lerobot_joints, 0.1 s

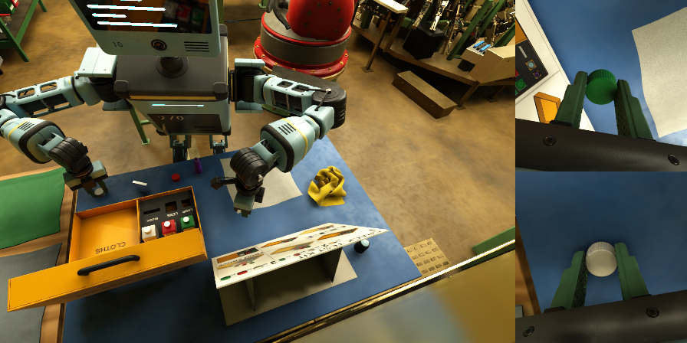R joints 109 72 -87 136 -97 88 -145, 361 -296 16, 1 0 -100, -49 87 -1, 29. L joints 143 44 -108 103 107 -85 128, 506 226 130, -1 0 -100, -96 30 1, 29. Torso joints 380. Base. Camera 880 196 812, -60 8 -80, 6 100 6
{"right_j1.pos": 108.9, "right_j2.pos": 71.8, "right_j3.pos": -86.8, "right_j4.pos": 136.1, "right_j5.pos": -97.2, "right_j6.pos": 87.9, "right_j7.pos": -145.1, "right_grip.pos": 26, "left_j1.pos": 142.9, "left_j2.pos": 43.9, "left_j3.pos": -108.5, "left_j4.pos": 102.9, "left_j5.pos": 106.6, "left_j6.pos": -85.2, "left_j7.pos": 128.2, "left_grip.pos": 26, "t1.pos": 380.0, "forward.pos": 0.0, "left.pos": 0.0, "turn_left.pos": 0.0}

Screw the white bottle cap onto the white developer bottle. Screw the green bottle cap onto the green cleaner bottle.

{"right_j1.pos": 109.1, "right_j2.pos": 71.8, "right_j3.pos": -86.6, "right_j4.pos": 136.2, "right_j5.pos": -97.0, "right_j6.pos": 88.0, "right_j7.pos": -145.1, "right_grip.pos": 0, "left_j1.pos": 142.9, "left_j2.pos": 37.9, "left_j3.pos": -108.3, "left_j4.pos": 101.4, "left_j5.pos": 108.1, "left_j6.pos": -83.8, "left_j7.pos": 136.7, "left_grip.pos": 0, "t1.pos": 378.6, "forward.pos": 0.0, "left.pos": 0.2, "turn_left.pos": 0.0}
